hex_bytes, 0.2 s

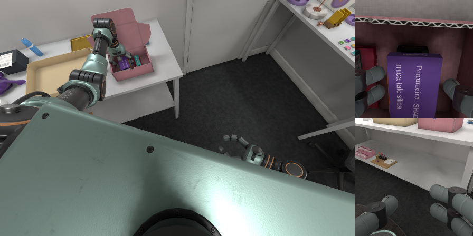R 208 583 115, -79 35 50, 53 0 85, 35, tips 0 -26 146, 12 25 147, -12 25 147. L -327 623 612, -3 100 8, -94 0 -34, 63, tips 0 41 145, 12 -39 146, -12 -40 147. Base. Head 17 68. Camera 680, 0 93 38, 100 0 0

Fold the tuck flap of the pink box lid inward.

800800800800800800B9A8008008008008008008008008007EB7FF70A81980C7FE7DA800800800800800800800800800800800800800800
